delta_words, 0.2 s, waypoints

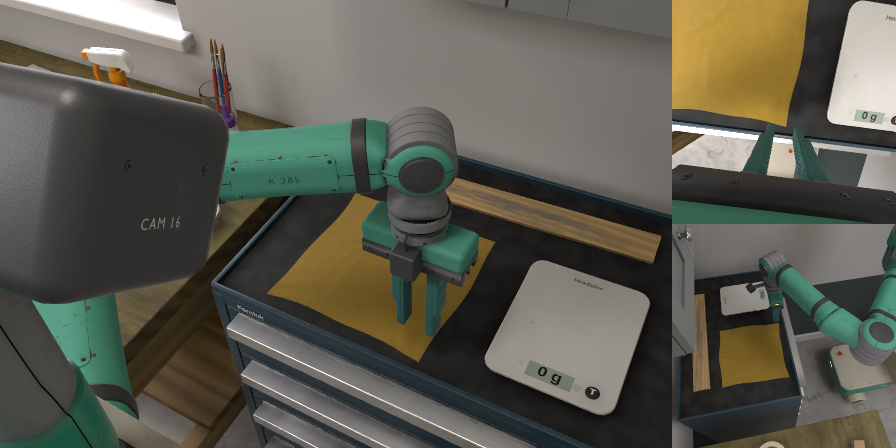R 54 705 555, 0 100 0, 85 0 -52, 30. Camera 1744, -5 69 72, 100 8 0

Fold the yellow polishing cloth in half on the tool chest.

R left 6 down 30 away 1 cw 1
